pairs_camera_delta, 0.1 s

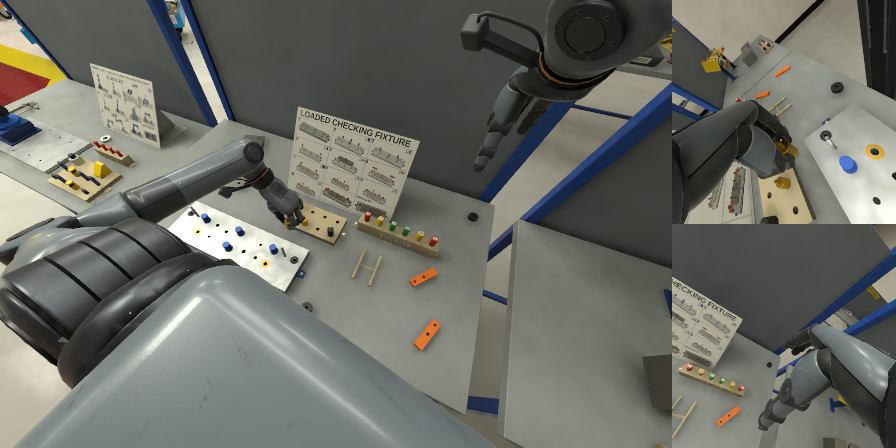R 243 -130 374, 0 55 83, 55 -69 46, 96, tips 17 -13 122, 29 106 123, 6 107 125, -18 107 121. L -142 -6 708, 0 54 84, -89 -38 24, 13, tips 16 -32 123, 25 -63 125, 6 -60 124, -14 -42 57. Base. Camera 728, 0 -55 -83

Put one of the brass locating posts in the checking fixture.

R: position x=+0 y=+0 z=+0 rotation rx=+0.0 ry=+0.0 rz=+0.0 | L: position x=-41 y=+36 z=-18 rotation rx=-0.5 ry=+2.5 rz=+3.8 grip=-13 thumb thumb_x=+2 thumb_y=-16 thumb_z=-5 index index_x=-1 index_y=+8 index_z=-2 middle middle_x=+0 middle_y=+7 middle_z=-3 ring ring_x=+0 ring_y=+1 ring_z=+1 | base forward=+0 left=+0 turn_left=+0.0
